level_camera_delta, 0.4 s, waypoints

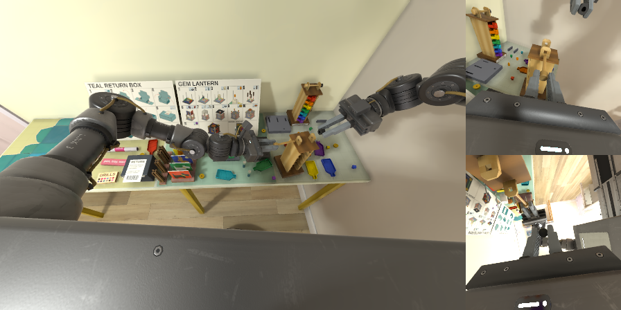R 286 370 323, -84 50 -21, 24 0 -97, 17. L 151 474 343, 94 26 23, 24 0 -97, 17. Base. Camera 710, 0 85 53, 100 0 0

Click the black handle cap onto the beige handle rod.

R540548539500500500483 L500500500500500500483 B500500500
